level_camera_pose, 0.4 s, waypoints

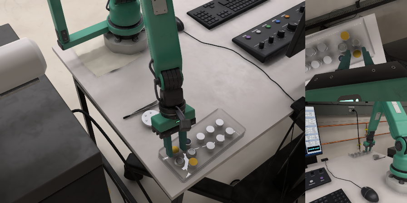R 69 756 460, 11 93 -34, -85 -9 -51, 34. Camera 781, 0 77 64, 100 -1 0
R517689365511593466415491449034

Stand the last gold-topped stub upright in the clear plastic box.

R517684365511594466414492449031
